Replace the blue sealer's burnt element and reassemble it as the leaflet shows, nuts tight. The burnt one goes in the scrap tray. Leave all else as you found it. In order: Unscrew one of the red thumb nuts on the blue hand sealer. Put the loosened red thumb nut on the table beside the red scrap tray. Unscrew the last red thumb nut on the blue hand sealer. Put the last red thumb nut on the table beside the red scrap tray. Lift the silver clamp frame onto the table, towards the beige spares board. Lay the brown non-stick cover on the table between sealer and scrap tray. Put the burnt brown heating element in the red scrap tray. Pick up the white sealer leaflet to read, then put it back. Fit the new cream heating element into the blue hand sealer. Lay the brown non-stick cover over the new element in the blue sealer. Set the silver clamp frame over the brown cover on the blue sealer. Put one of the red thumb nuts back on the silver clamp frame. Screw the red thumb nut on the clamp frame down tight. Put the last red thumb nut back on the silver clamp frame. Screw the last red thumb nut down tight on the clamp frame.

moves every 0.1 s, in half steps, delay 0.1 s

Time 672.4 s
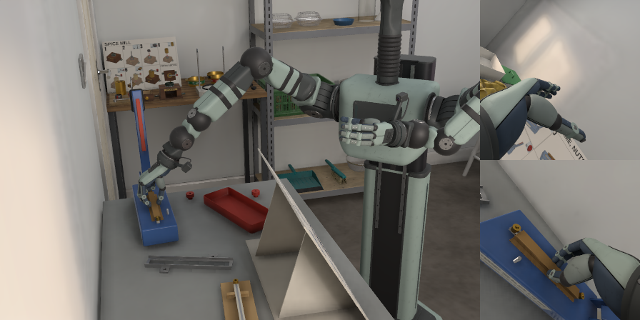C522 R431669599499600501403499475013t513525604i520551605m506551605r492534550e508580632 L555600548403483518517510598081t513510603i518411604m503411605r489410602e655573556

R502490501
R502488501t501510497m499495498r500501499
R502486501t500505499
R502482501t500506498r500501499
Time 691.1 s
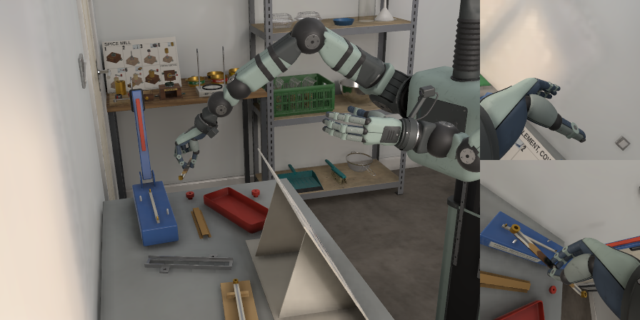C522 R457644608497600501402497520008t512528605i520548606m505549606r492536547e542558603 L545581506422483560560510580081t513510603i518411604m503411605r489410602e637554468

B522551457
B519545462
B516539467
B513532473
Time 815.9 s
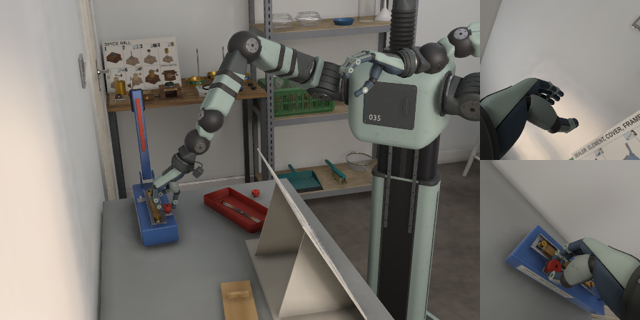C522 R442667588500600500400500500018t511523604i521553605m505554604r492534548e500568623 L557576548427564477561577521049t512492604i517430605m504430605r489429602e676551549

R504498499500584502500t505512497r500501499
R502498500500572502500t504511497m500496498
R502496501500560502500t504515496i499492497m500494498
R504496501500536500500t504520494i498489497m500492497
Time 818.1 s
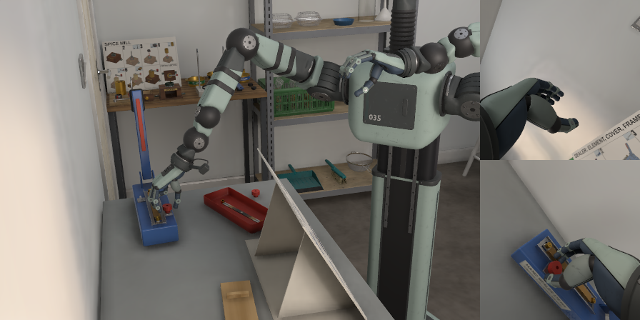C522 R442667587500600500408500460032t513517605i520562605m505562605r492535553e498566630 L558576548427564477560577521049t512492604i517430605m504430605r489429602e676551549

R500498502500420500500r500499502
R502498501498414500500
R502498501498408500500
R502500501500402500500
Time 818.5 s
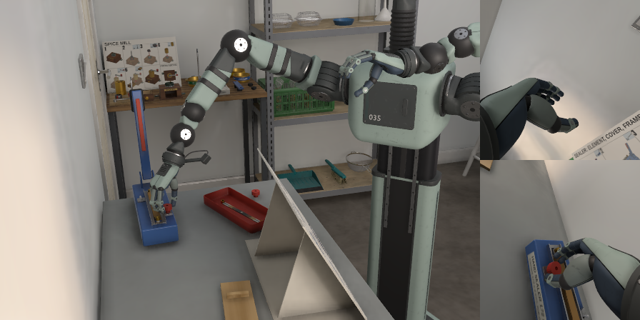C522 R442667587500600500447500415032t513517605i520562605m505561605r492534555e494569640 L557576548427564477561577521049t512492604i517430605m504430605r489429602e676551549

R502500500500402500500
R504498499498408500500
R504496501498418500500
R505496503500442500500
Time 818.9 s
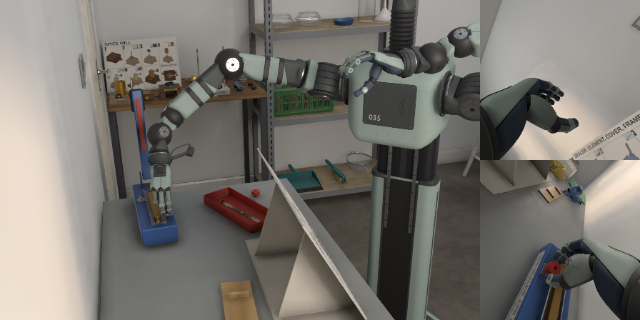C522 R442667587500600500513500401032t513517605i520562605m505561605r492534555e489582642 L557576548427564477561577521049t512492604i517430605m504430605r489429602e676551549

R503498503500472500500t499501500
hold
hold
hold
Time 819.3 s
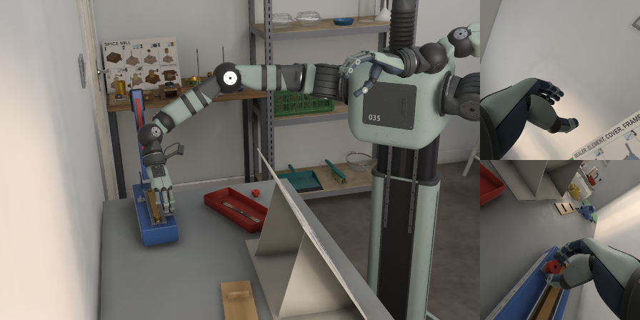C522 R442667587500600500532500405032t512517605i520562605m505561605r492534555e487592642 L557576548427564477561577521049t512492604i517430605m504430605r489429602e676551549

R504498501
Rt500502500i500498500m500499501
R504498501500502500500t500506500i500494500m500496501
Rm500495500
R504496501500504500500t501500500i500494500m500494500
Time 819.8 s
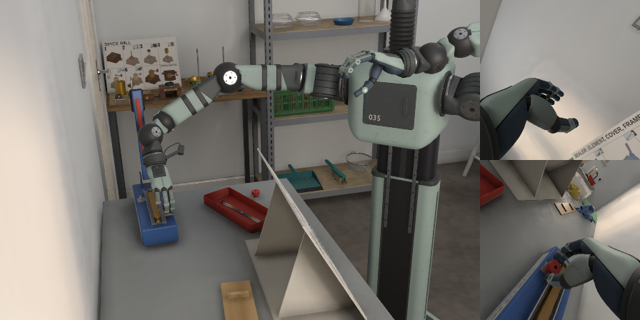C522 R442667587500600500531500405028t512519605i520559606m505560606r492534555e487592642 L557576548427564477561577521049t512492604i517430605m504430605r489429602e676551549

R504496499500506500500t501504499i500499499m500498499
R504498499500518500500t501511497i499497499m500497498r500500498
R504498499500534500500t502520495i499494498m500494497
R504496499500558500500t502523493i499492498m500492497r500500497e513436503
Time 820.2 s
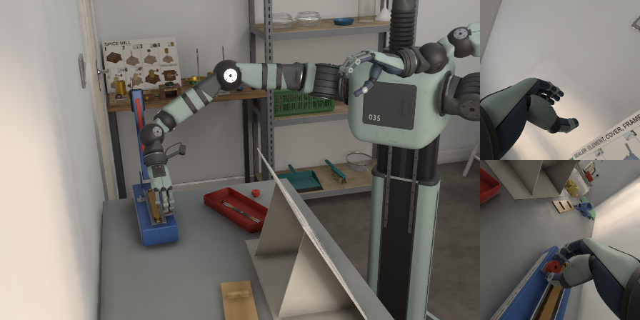C522 R442667588500600500525500403022t512520605i520554605m505555605r492534555e488589642 L557576548427564477561577521049t512492604i517430605m504430605r489429602e676551549

R503496497500580500500t503522493
R503496497500594502500t504523492i498491497m500492497r500500498
R503496497500598502500r500500498
R504496499500598500500r500500498
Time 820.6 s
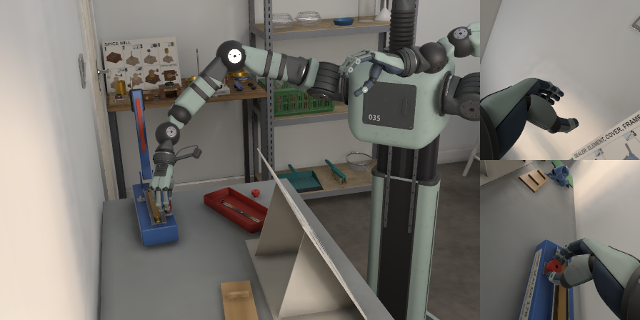C522 R442667588500600500473500404018t511523604i520553605m505554604r492534552e492575642 L557576548427564477561577521049t512492604i517430605m504430605r489429602e676551549

R502496500500594500500i499491497m499492497r500500498
R502496500502586501500
R502496500502580501500r500501498
R502496500500582502500
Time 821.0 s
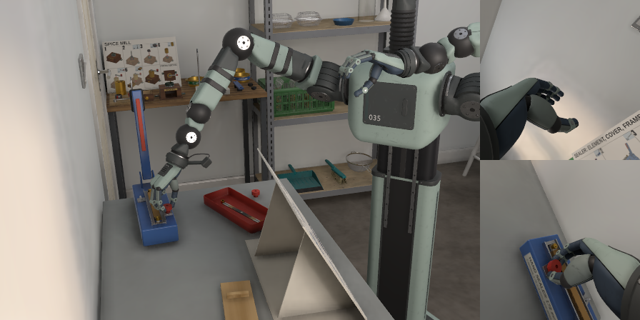C522 R442667588500600500419500442018t511523604i520553605m505554604r492534549e496567636 L557576548427564477561577521049t512492604i517430605m504430605r489429602e676551549

R502496500500586502500
R502496500500594502500
R502496500500598502500t505522493i498490497r500501499
R504496501500594502500
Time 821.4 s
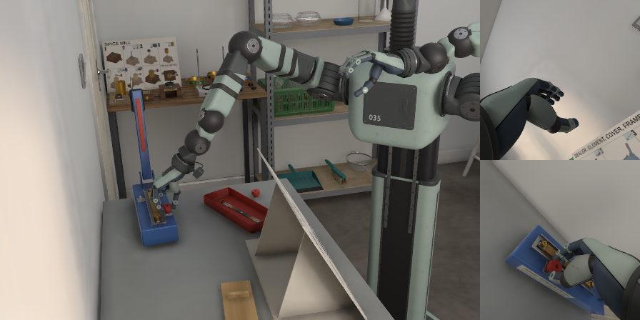C522 R442667588500600500400500500018t511523604i520554605m505554604r492535548e501568623 L557576548427564477561577521049t512492604i517430605m504430605r489429602e676551549

R504496501500584502500
R502496501500572502500
R502496501500560502500t504519494r499501500
R502496501500536500500t504517494i499490497m500492497
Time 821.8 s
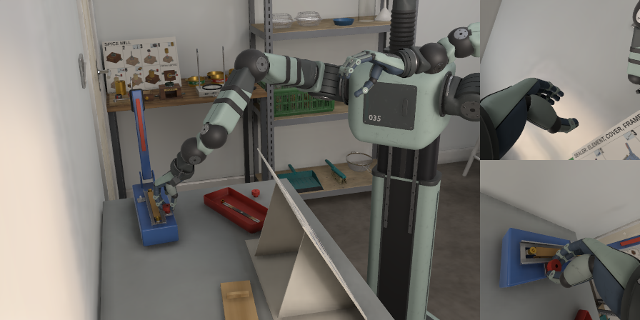C522 R443667588500600500418500557018t512524604i520554605m505554604r492536547e505579610 L557576548427564477561577521049t512492604i517430605m504430605r489429602e676551549

R502498501500514500500t504516495i499491497m500493497
hold
Rt504517494
Rt503519494i498489497m500492497
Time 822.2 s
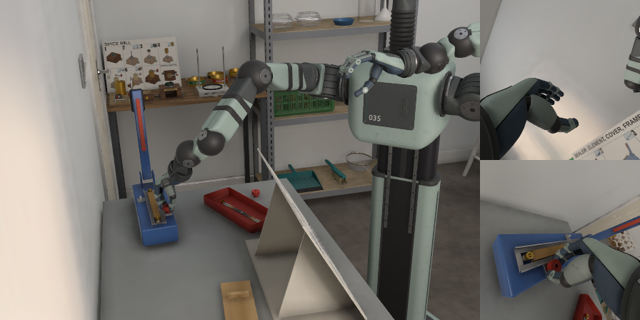C522 R443667587500600500428500570018t513524604i520555605m505554604r491536547e506583606 L558576548427564477561577521049t512492604i517430605m504430605r489429602e676551549

R502496501t503520493i498489496m500491496
Rt501510497i499494498m500496498
R502498501500498500500t501500500i501500500m500499500
R502498501500488500500t500499500i500501500m500501500
R502498501500474500500i500501500
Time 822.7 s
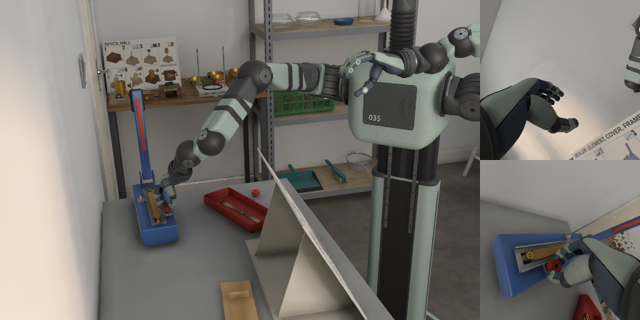C522 R443667587500600500428500569020t513523604i520555605m505555605r491536547e506583606 L557576548427564477561577521049t512492604i517430605m504430605r489429602e676551549

R502498501500458500500t500499500i500501500m500501500
R502498500500442498500i500501500m500501500
R500498500498428499500t500495500i500505500m500505500
R500498502498414499500m500506500r500499504
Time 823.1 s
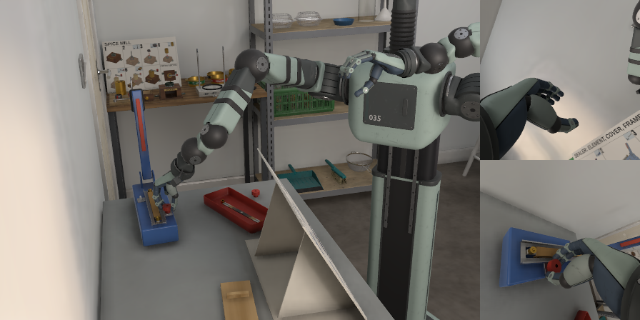C522 R443667587500600501411500546023t513521605i520557605m505557605r491536547e504576612 L558576548427564477560577521049t512492604i517430605m504430605r489429602e676551549

R502498501498408500500t500497500i500503500m501505500r501498505
R502498501498408500500m501501500r501498506
R502498501500412500500e473488574
R502498501500418500500r500499503
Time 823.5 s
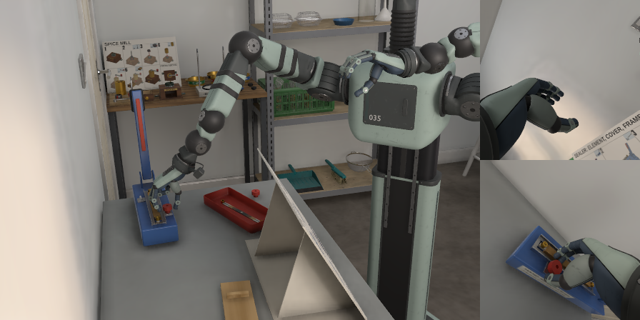C522 R442667587500600500401500483032t513517604i520561605m505562605r492534552e500567626 L558576548427564477560577521049t512492604i517430605m504430605r489429602e676551549

R502498500500422498500
R502498500498420499500
R502498500498414500500
R502498501498406500500
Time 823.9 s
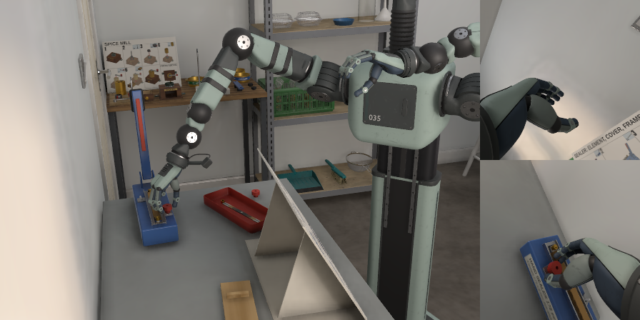C522 R442667587500600500428500431032t513517604i520561605m506561605r492533555e495568639 L557576548427564477561577521049t512492604i517430605m504430605r489429602e676551549

R502498501500402500500
R502498500500402500500
R504498499498410500500
R504498501498418500500
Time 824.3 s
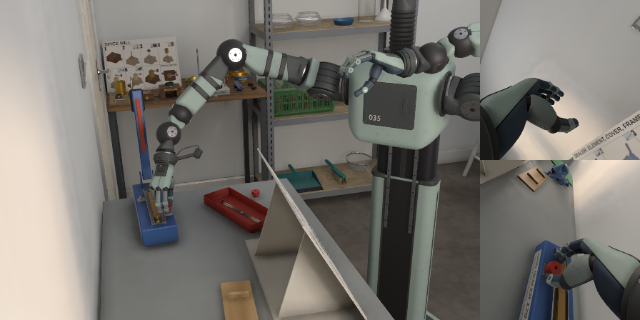C522 R442667587500600500489500401032t513517604i520561605m506561605r492533555e490578642 L557576548427564477561577521049t512492604i517430605m504430605r489429602e676551549

R503498503500440500500
R503498505500472500500
hold
hold
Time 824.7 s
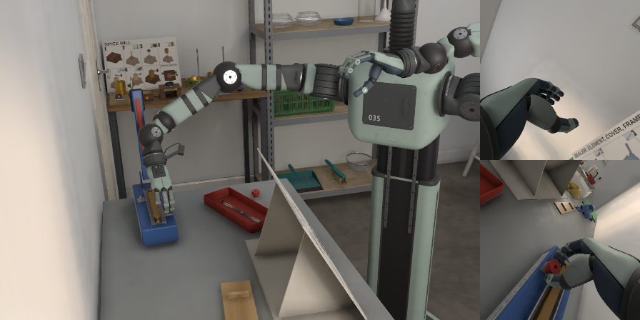C522 R442667588500600500531500405032t513517605i520561605m506561605r492533555e487591642 L557576548427564477561577521049t512492604i517430605m504430605r489429602e676551549

hold
hold
Rt500502500i500498500m500499500
R502498500500502500500t500505500i500495500m500496500
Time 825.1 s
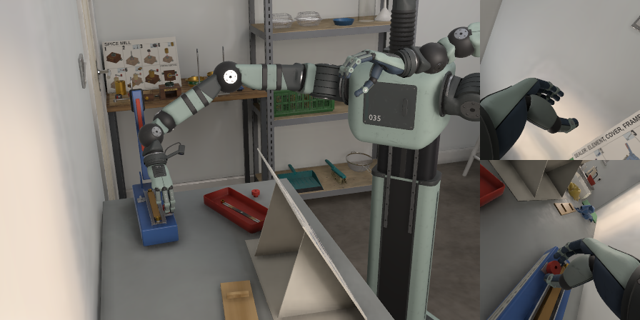C522 R442667588500600500531500405032t513517605i520561605m506561605r492533555e487591642 L558576548427564477560577521049t512492604i517430605m504430605r489429602e676551549

R504498501500504500500i500495500
R504498501500506500500t500505500i500495500m500496500
R506496499500518500500t500499500i500496500m500496500
R504498499500534500500t500503499i500499500m499500500
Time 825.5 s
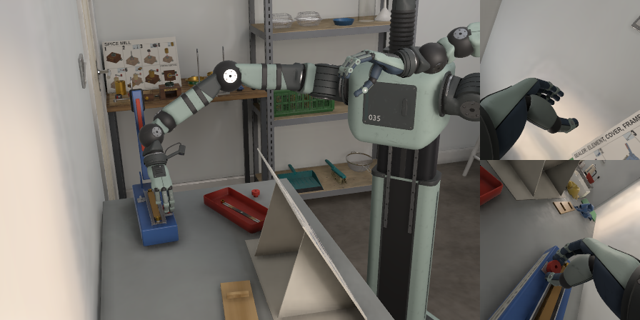C522 R442667588500600500529500404024t513520605i520556605m505557605r492533555e487590642 L557576548427564477561577521049t512492604i517430605m504430605r489429602e676551549

R504496499500558500500t501511498i499497499m500498499r500501499
R504498499500580500500t502520495i499494498m500495498r500500498
R504496499500594500500t503524493i499491497m500492497r500500497
R504496499502598500500
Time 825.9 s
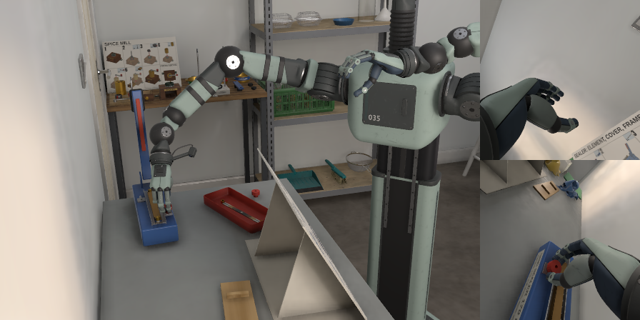C522 R442667588500600500490500401020t511521604i520554605m505554604r492534554e490578642 L557576548427564477561577521049t512492604i517430605m504430605r489429602e676551549

R504496499502596501500t505523492i498489496m499491497r500500498e524454480
R503496497500592502500r500500498
R502496500500586502500r500500498
R502496500500582500500r500500498
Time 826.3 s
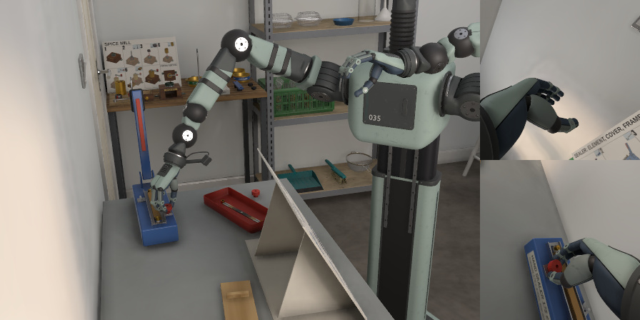C522 R442667588500600500428500430018t510523604i520553605m504554604r492534551e495568639 L557576548427564477561577521049t512492604i517430605m504430605r489429602e676551549

R502496500500582500500
R502496500500584500500t504521493r500501498
R502496500502592501500
R504496499502598501500
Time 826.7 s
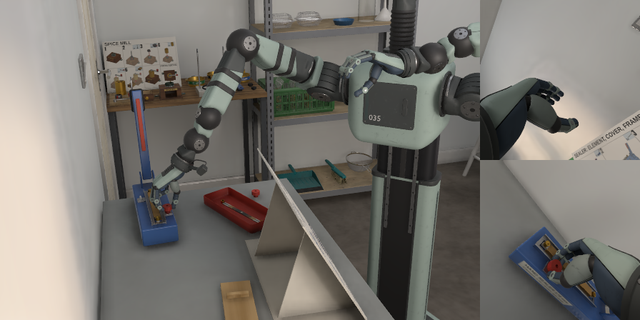C522 R442667588500600500402500483018t511523604i520554605m504554604r492534549e499567627 L557576548427564477561577521049t512492604i517430605m504430605r489429602e676551549

R504496501500594502500t504519494i498489497m501493497r500501499
R504496501500584502500
R504496501500572502500t503518494i499490497
R504496501500560500500t502517495r500501499
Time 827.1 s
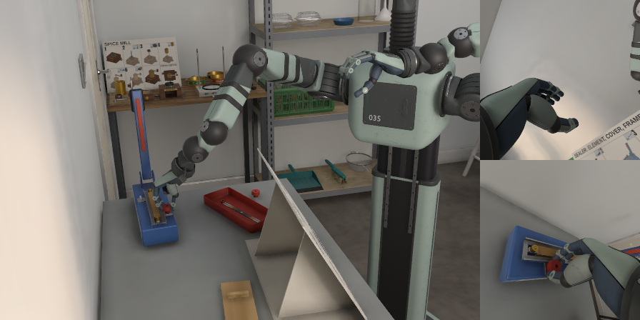C522 R443667588500600500412500547018t512523604i520554605m505554604r492535547e504576613 L557576548427564477561577521049t512492604i517430605m504430605r489429602e676551549

R504496501500536500500t502515496m499494498
Rt502510498i498493498m499496499
Rt502510497
Rt502512497i498492498m500495498
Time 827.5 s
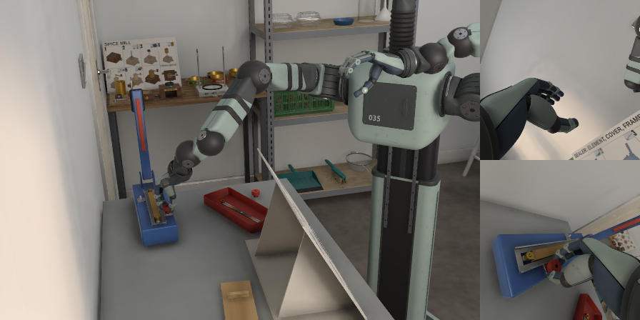C522 R443667587500600500429500570019t512523605i520554605m505555605r492536547e506584606 L557576548427564477561577521049t512492604i517430605m504430605r489429602e676551549

Rt501509497i499494498m500496498
R504498501500498500500t500503499i500497499m500499499
R504498501500494500500t500499500i501500500m500501500
R502496501500482500500i500501500
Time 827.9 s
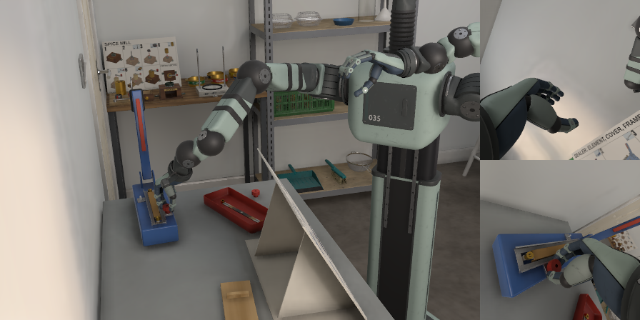C522 R443668587500600500428500570020t512523604i520555605m505555605r492536547e506583606 L557576548427564477561577521049t512492604i517430605m504430605r489429602e676551549

R502498501500466500500t500499500m500501500
R502498501500450500500t500499500i499501500
R500498502500436498500t500497500i500502500m500503500
R500498500498420499500t500495500i500505499m500506500r500499502
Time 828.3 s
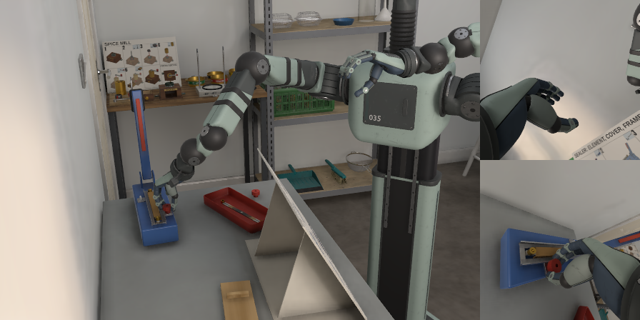C522 R443667588500600501414499551023t512522604i520557606m505557605r492536547e504577611 L558576548427564477560577521049t512492604i517430605m504430605r489429602e676551549

R502498500498408499500r500498505
R502498501498406500500i500502500m500502500r500498506
R500498502498410500500t501499500r500499505
R500498502498416500500m501499500r500500504
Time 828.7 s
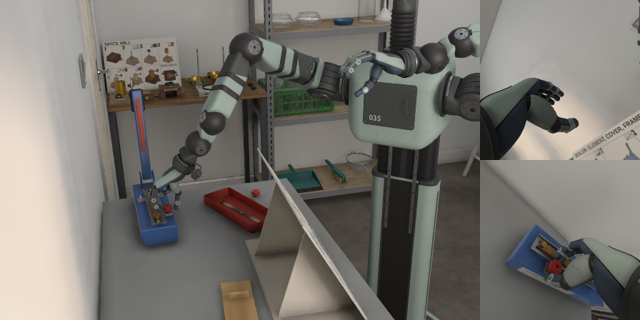C522 R442667587500600500400500491032t512517604i520562605m505562605r492534551e500568625 L558576548427564477560577521049t512492604i517430605m504430605r489429602e676551549

R502498501500422500500
R502498500500422500500
R502498500500418498500
R502498501500410498500
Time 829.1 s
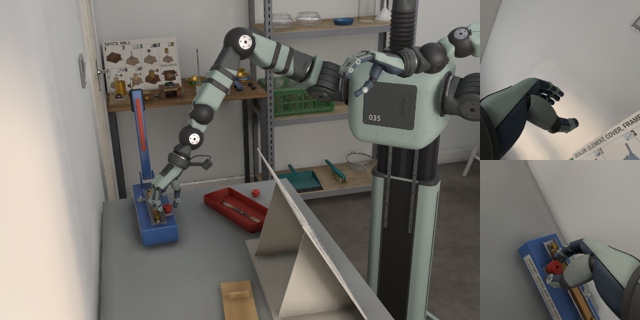C522 R442667587499600500423500437032t513517604i520561605m506561605r492534555e496567637 L557576548427564477561577521049t512492604i517430605m504430605r489429602e676551549

R502498501498404500500
R502498500498402500500
R502500501498404500500
R504498501500414500500
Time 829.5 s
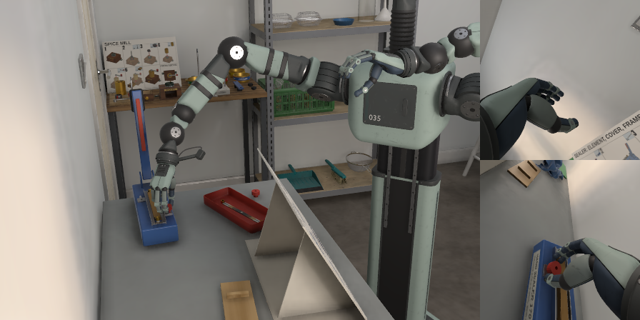C522 R442667587500600500480500402032t513517604i520561605m506561605r492534555e491576642 L557576548427564477561577521049t512492604i517430605m504430605r489429602e676551549

R504498501500428500500
R505498503500456500500
Rt500501500
R504496501
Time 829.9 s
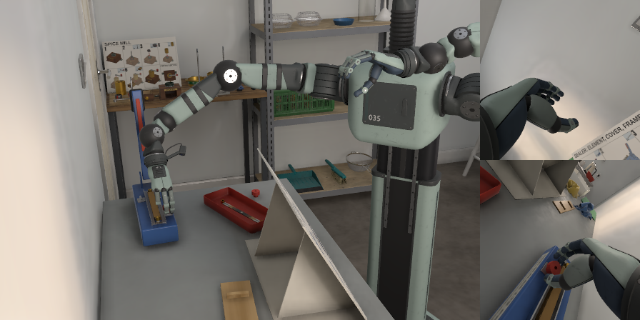C522 R442667587500600500530501405032t513517604i520561605m506561605r492534555e488591641 L557576548427564477561577521049t512492604i517430605m504430605r489429602e676551549

hold
hold
Rt500502500i500498500m500499500
R502498501500502500500t500505500i500495500m500496500
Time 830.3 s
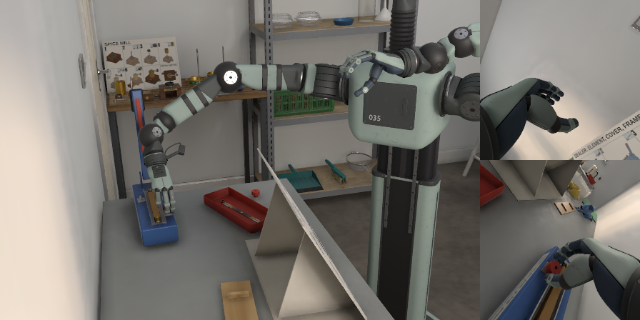C522 R442667587500600500531500405031t513517604i520561605m506561605r492534555e487591642 L558576548427564477560577521049t512492604i517430605m504430605r489429602e676551549

R504496501500504500500i500495500m500496500
R504496501500506500500t499500500i500495500m500496500
R506496499500518500500t500499500m500496500
R504498499500534500500t500506499m500499500
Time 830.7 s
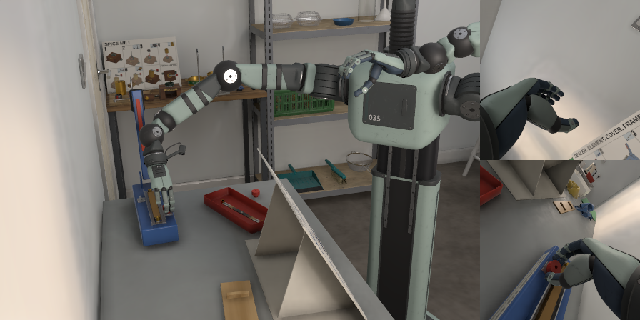C522 R442667588500600500528500404024t513520605i520556605m506557605r492534555e488590642 L557576548427564477561577521049t512492604i517430605m504430605r489429602e676551549

R504498499500558500500t501515496i499495498m499496498r500500498
R504498499500580500500t502523493i498492497m499493497e518428500
R504496499500594500500t503523493i498492497m499493497r500500498
R504494499500598502500t504523493i499491497m500492497r500500498
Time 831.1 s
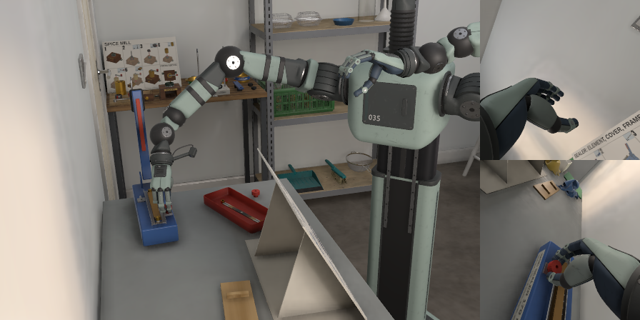C522 R442667588501600500489500401019t511522604i520553605m505555604r492534553e490578642 L557576548427564477561577521049t512492604i517430605m504430605r489429602e676551549

R502494500502596501500t505522493r500500498
R501496498500592502500m500491497r500500498
R502496500500586502500i498490497r500500498
R502494500500582502500
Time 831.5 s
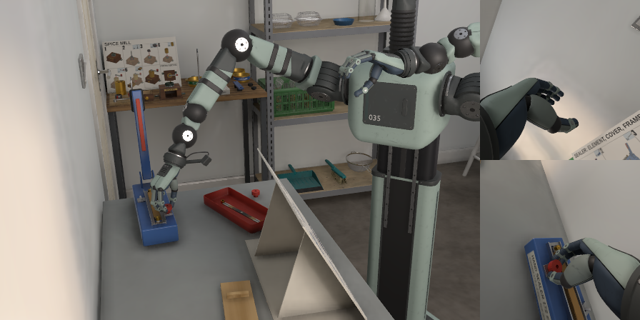C522 R442667588500600500428500430018t510523604i521553605m505555604r492534551e496568638 L557576548427564477561577521049t512492604i517430605m504430605r489429602e676551549

R502496500500582500500r500500498
R502496500500584500500
R502496500502592501500
R502496501502596501500t505520493r500501498
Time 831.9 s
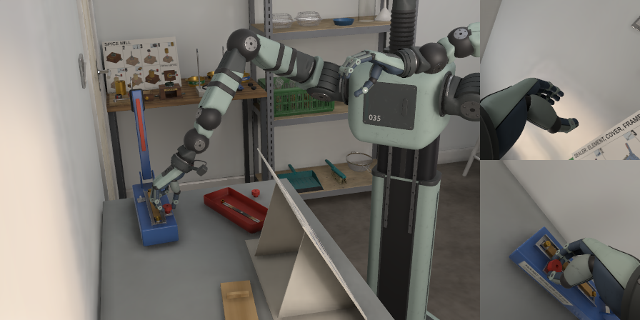C522 R442667588500600500401500483018t511524604i520554605m505555605r492534549e500567626 L557576548427564477561577521049t512492604i517430605m504430605r489429602e676551549

R504496501500592502500
R505496503500584502500
R505496503500572502500t504517495i498490497m500492497r500501499
R505496503500558500500t503515495i498491497m500493497
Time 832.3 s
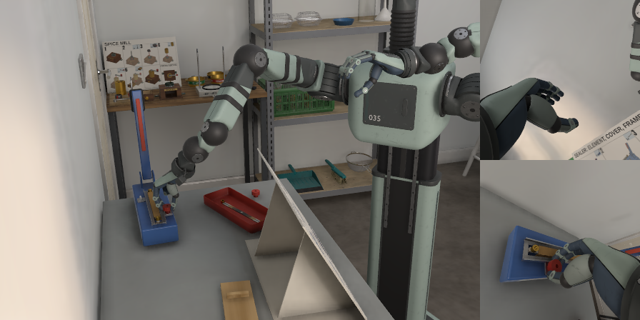C522 R443667587500600500412500547018t512524604i520554605m505555605r492535547e504576612 L557576548427564477561577521049t512492604i517430605m504430605r489429602e676551549

R505496503500534500500t503513496i498492497m500494497
Rt502512497m500495498
Rt502515496i498490497m500493497
Rt502518494i498489496m500492496
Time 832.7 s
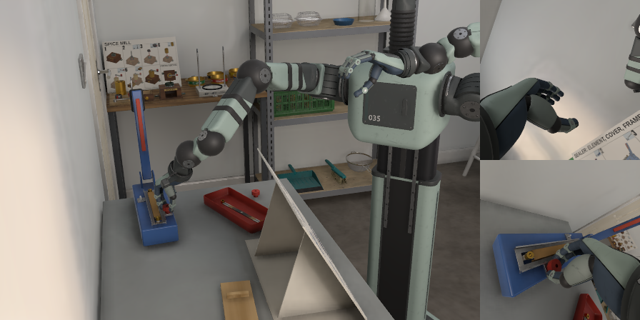C522 R443668587500600500429500570019t513524604i520555605m505555605r492536546e506583606 L557576548427564477561577521049t512492604i517430605m504430605r489429602e676551549

Rt501515495i499491497m500493497
Rt500505499i500497499m500498499
R502496501500494500500t500499500i500501500m500501500
R502496501500480500500t500499500
R502496501500466500500t500499500i499501500m500501500
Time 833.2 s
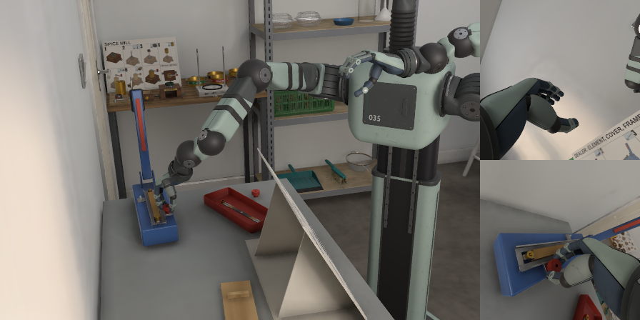C522 R443668587500600500426500568021t513522604i521556605m505556605r492536546e506583606 L557576548427564477561577521049t512492604i517430605m504430605r489429602e676551549

R502496501500450500500t500499500m500501500
R502498500500434498500t500497500i500502500m500503500
R502498500500420498500t500496500i500504500m500504500
R500498502498410500500m500502500
